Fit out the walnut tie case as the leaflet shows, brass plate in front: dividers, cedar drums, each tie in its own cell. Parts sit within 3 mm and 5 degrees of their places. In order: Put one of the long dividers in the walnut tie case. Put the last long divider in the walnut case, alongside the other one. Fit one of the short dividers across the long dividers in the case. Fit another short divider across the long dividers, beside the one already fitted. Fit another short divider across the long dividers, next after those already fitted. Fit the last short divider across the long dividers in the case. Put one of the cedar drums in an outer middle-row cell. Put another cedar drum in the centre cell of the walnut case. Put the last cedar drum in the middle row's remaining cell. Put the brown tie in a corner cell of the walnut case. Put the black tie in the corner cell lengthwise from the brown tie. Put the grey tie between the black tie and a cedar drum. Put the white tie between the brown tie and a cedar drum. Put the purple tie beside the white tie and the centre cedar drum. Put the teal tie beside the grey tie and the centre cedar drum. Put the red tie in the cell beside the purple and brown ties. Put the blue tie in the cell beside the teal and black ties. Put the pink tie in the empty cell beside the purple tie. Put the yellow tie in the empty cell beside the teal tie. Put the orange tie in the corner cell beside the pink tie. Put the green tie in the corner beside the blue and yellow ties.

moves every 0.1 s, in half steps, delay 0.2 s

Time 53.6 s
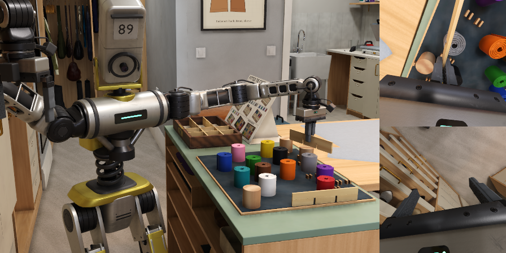C514 R414555489500600500596500471110e369534535 L612621675500600500415500447004e546580701

L442498563499476501500e441512549
L459498544500482503500
L477500523
L492500509
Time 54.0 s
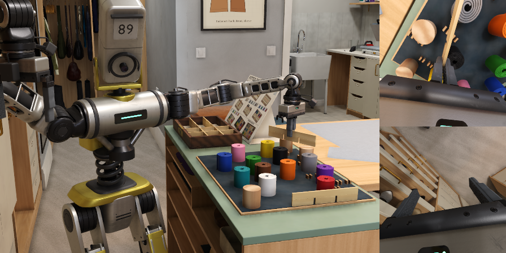C514 R413555489500600500596500471110e369534535 L600621689500600499426500433004e533582712

hold
hold
hold
B500500507
B500500519
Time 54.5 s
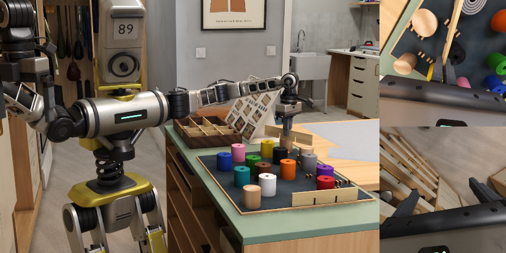C514 R414555489500600500596500471110e369534535 L599621690499600499427499432004e532582713

B500500534
R503500500 L500500503 B500500548
R503500500 B500500559
L497500503500498500500 B500500567
